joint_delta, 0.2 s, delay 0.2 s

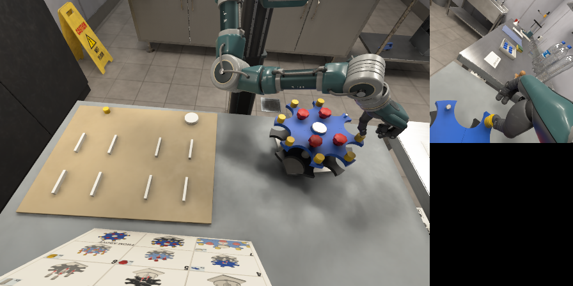R joints 44 8 -48 90 55 -70 -21, 518 159 164, 5 14 -99, 27 95 15, 28, tips 14 27 122, 23 70 126, 7 70 125, -10 40 66, -21 40 59. Torso joints 825. Base. Camera 809 -355 611, -58 13 -81, 17 98 4

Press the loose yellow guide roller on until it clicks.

R488499495486498516487506t501494503i500500500m500500500r500500500l500499501 T498 B500500500
